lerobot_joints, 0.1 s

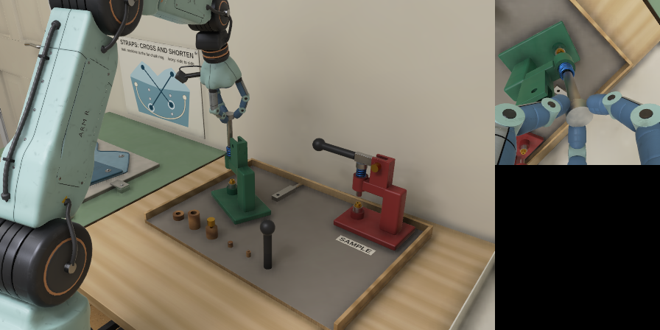R joints -13 17 82 -5 58 9, 553 118 249, 23 2 -97, 97 10 23, 20, tips 0 -17 147, 16 10 146, -17 10 146. Torso joints 207. Base. Camera -285 -564 653, 71 54 -45, 59 -81 -3
{"j1.pos": -13.2, "j2.pos": 16.9, "j3.pos": 81.8, "j4.pos": -4.7, "j5.pos": 58.0, "j6.pos": 8.6, "grip.pos": 14, "thumb_x.pos": 0.0, "thumb_y.pos": -16.6, "thumb_z.pos": 146.7, "index_x.pos": 15.6, "index_y.pos": 9.5, "index_z.pos": 146.0, "middle_x.pos": -17.0, "middle_y.pos": 9.5, "middle_z.pos": 146.1, "t1.pos": 207.1, "forward.pos": 0.0, "left.pos": 0.0, "turn_left.pos": 0.0}

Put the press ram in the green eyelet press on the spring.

{"j1.pos": -13.2, "j2.pos": 17.0, "j3.pos": 82.3, "j4.pos": -4.7, "j5.pos": 57.2, "j6.pos": 8.7, "grip.pos": 4, "thumb_x.pos": 0.0, "thumb_y.pos": -0.8, "thumb_z.pos": 139.2, "index_x.pos": -3.2, "index_y.pos": -1.0, "index_z.pos": 134.9, "middle_x.pos": 3.1, "middle_y.pos": -1.0, "middle_z.pos": 135.0, "t1.pos": 207.1, "forward.pos": 0.0, "left.pos": -0.2, "turn_left.pos": 0.0}
